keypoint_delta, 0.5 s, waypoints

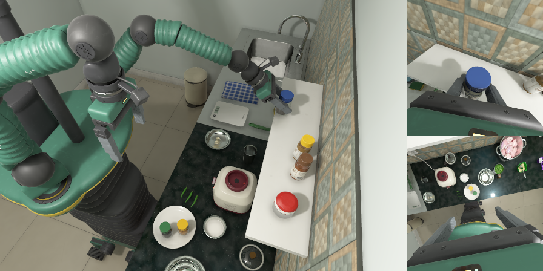R -183 492 381, 0 100 0, -30 0 -95, 110. L 309 681 679, 76 64 -13, -16 0 -99, 51. Camera 1221, 0 79 62, 100 0 0

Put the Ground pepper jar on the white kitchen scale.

R498500500500499499500499499 L403511542507501520497501502
